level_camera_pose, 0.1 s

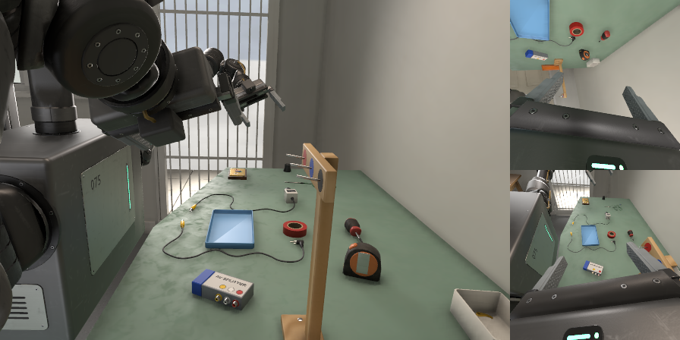R -81 65 411, 14 45 88, 96 -29 0, 110. L 32 112 997, 51 54 -67, 86 -37 36, 110. Base. Camera 393, 1 27 96, 100 -3 0
R480516353514545588596471500110 L508528499551554433586463536110 B500500500

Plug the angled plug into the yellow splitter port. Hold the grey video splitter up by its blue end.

R479516353514545588595470500110 L507527499552554433585462536110 B455500500
